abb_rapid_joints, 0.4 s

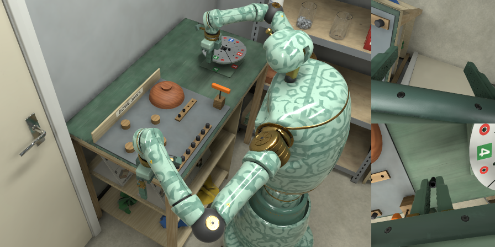R joints 116 59 -97 107 136 -114 -86, 491 -299 157, 0 0 -100, -15 -99 0, 11. L joints 64 75 -33 113 151 -149 94, 422 420 168, -1 0 -100, -1 100 0, 110. Torso joints 246. Base. Camera 74 994 1178, 26 -63 -74, -92 -40 2
T_ROB_R: MoveAbsJ [115.8,58.6,-96.7,106.8,135.6,-113.5,-85.9], vmax, fine, tool0;
T_ROB_R: g_MoveTo 11.4;
T_ROB_L: MoveAbsJ [64.3,75.2,-32.5,112.7,150.6,-148.8,94.3], vmax, fine, tool0;
T_ROB_L: g_MoveTo 110.0;
Set_torso [246.4];
Set_base [0.0,0.0,0.0];

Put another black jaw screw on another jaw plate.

T_ROB_R: MoveAbsJ [112.7,70.6,-91.9,102.0,136.1,-120.1,-111.5], vmax, fine, tool0;
T_ROB_R: g_MoveTo 0.0;
T_ROB_L: MoveAbsJ [64.4,75.2,-32.6,112.7,150.6,-148.9,94.4], vmax, fine, tool0;
